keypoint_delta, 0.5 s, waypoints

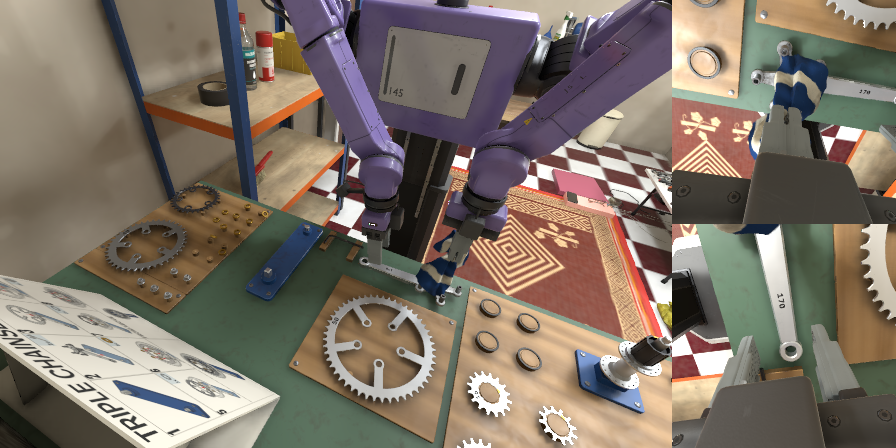R 136 491 488, 14 99 -6, -39 0 -92, 50. L 274 430 430, 0 100 0, -91 0 42, 3. Base. Camera 546, 5 65 75, 100 -8 0

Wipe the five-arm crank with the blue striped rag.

R501528499 L501500500496500501504500497 B500500500
